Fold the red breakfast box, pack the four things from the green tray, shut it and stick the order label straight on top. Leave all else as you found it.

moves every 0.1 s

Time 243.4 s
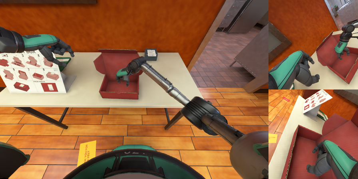C552 R481613355499600501412498547030t515516625i515578625m507544573r490541562l478540556e561579286 L424556340514595528460531414025t515481624i515425625m506457574r490460566l478461560e375508229 E500548

R516457476504510506500i500502500r500500502
R521461472505513508500r500500502l501500502
R522462471506515509500r500500502
R522462470506515510500r500500502
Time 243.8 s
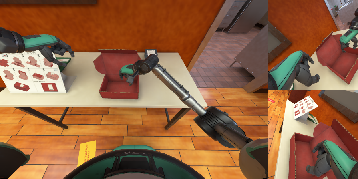C552 R489596344488599512424483563032t515515625i515579625m506544574r490541564l479540558e574584278 L424556340514595528460531414025t515481624i515425625m506457574r490460566l478461560e375508229 E500548

R525463472506514509500l500500501
R532467479504512506500r500499501l500499501
R539473487502510504500
R545477495501508502500
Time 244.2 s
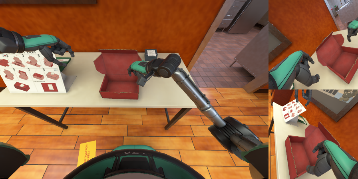C552 R503583337482596520437473573032t515515625i515579625m506544574r490540566l478539559e585586269 L424556340514595528460531414025t515481624i515425625m506457574r490460566l478461560e375508229 E500548

R550479499501506500500
R551479500500506500500
R551479500500506500500
R552479501500506500500
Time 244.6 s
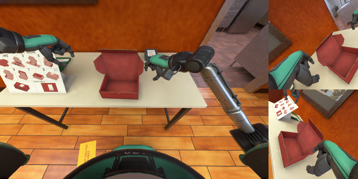C552 R524575337483596523444472578032t515515625i515579625m506544574r490540566l478539560e598581262 L424556340514595528460531414025t515481624i515425625m506457574r490460566l478461560e375508229 E500548

R552479501500505500500
R551479501500505500500e523487481
R551479501500506500500
R551480501501506500500
